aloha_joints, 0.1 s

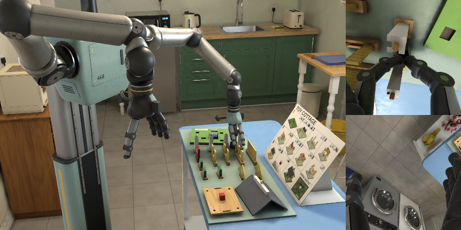R joints 138 40 -129 111 -73 31 63, 496 -253 1242, 0 0 -100, 0 100 0, 126, tips 0 -75 145, 23 74 147, 0 74 147, -23 74 147. L joints 55 83 -95 84 -46 3 45, 368 584 865, 6 -7 -100, -68 73 -9, 2, tips 0 11 144, 23 -98 133, 0 -9 146, -23 -97 134. Torso joints 887. Base. Camera 1115 -978 1722, -54 75 -39, 82 57 -3
[0.967, 1.442, -1.664, 1.470, -0.809, 0.060, 0.785, 0.02, 0.000, 0.011, 0.144, 0.023, -0.098, 0.133, 0.000, -0.009, 0.146, -0.023, -0.097, 0.134, 2.411, 0.703, -2.260, 1.933, -1.274, 0.538, 1.092, 1.00, 0.000, -0.075, 0.145, 0.023, 0.074, 0.147, 0.000, 0.074, 0.147, -0.023, 0.074, 0.147, 0.887, 0.000, 0.000, 0.000]

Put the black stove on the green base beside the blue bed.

[0.975, 1.457, -1.656, 1.489, -0.825, 0.055, 0.787, 0.00, 0.000, -0.002, 0.139, 0.023, -0.092, 0.138, 0.000, 0.009, 0.137, -0.023, -0.091, 0.139, 2.411, 0.704, -2.260, 1.934, -1.274, 0.537, 1.092, 1.00, 0.000, -0.075, 0.145, 0.023, 0.074, 0.147, 0.000, 0.074, 0.147, -0.023, 0.074, 0.147, 0.887, 0.000, 0.000, 0.000]
